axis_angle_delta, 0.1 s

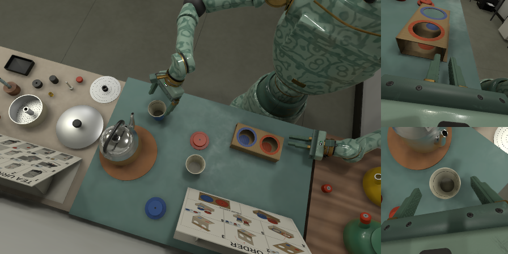R 545 -436 117, 48 -21 -85, -39 -92 0, 101. L 364 95 41, 21 -90 -38, -97 -23 -1, 19. Base. Camera 862 -144 1019, -31 -14 -94, -53 85 5

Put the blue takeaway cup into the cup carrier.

right position: 1.1 -0.4 -2.8; rotation: -0.48 -0.88 -0.04 0.1
left position: 0.0 0.0 0.0
base: 0.0 0.0 0.0
